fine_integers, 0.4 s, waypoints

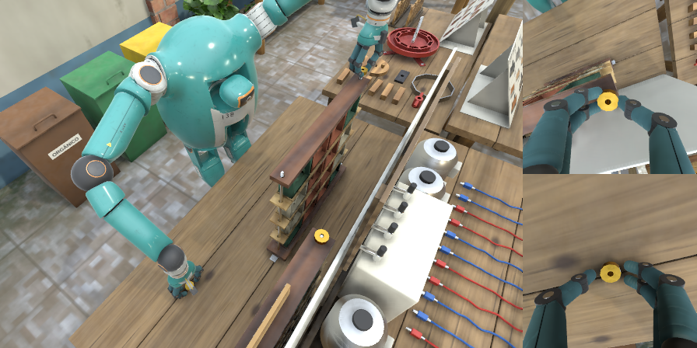R 425 -479 23, 0 0 -100, 1 -100 0, 39, tips 0 -29 146, 12 28 146, -12 28 147. L 443 277 497, 0 0 -100, 20 98 0, 18, tips 0 17 144, 12 -18 146, -12 -18 146. Base. Camera 839 -498 1049, -46 40 -80, 68 73 -3
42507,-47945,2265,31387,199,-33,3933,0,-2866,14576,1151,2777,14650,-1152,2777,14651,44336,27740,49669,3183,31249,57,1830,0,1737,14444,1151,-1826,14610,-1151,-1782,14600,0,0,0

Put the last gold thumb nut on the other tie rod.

42556,-47889,1946,31383,196,-15,3903,0,-2878,14573,1152,2752,14642,-1151,2751,14643,44360,27719,48909,3188,31267,53,401,0,-225,13629,1151,-161,14010,-1151,-211,14018,-17,-37,5
